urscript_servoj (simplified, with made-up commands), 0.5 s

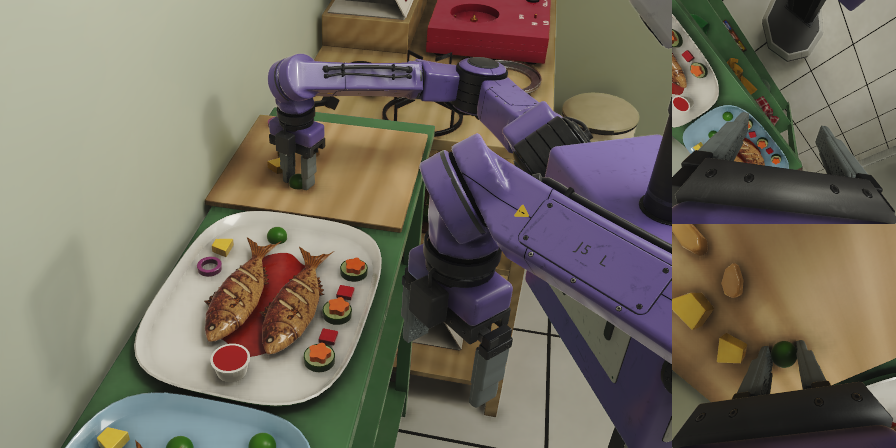R joints 145 97 41 94 -55 -119 -4, 412 -568 27, 0 0 -100, -70 72 0, 36. L joints 155 41 62 111 -4 -114 119, 370 139 266, 0 0 -100, -37 93 0, 94. Torso joints 770. Base. Camera 589 638 844, -16 -78 -61, -98 21 0
right: servoj([2.5309, 1.6912, 0.7168, 1.6432, -0.9621, -2.0724, -0.0751])
right: rq_move(158)
left: servoj([2.7062, 0.7105, 1.0766, 1.9436, -0.0619, -1.9831, 2.0720])
left: rq_move(0)
set_torso([0.770])
set_base([0.000, 0.000, 0.0000])

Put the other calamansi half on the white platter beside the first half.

right: servoj([2.5390, 1.6844, 0.7580, 1.6566, -0.9071, -2.1499, -0.0159])
right: rq_move(169)
left: servoj([2.7064, 0.7115, 1.0764, 1.9441, -0.0624, -1.9832, 2.0719])
set_base([0.000, 0.000, 0.0001])
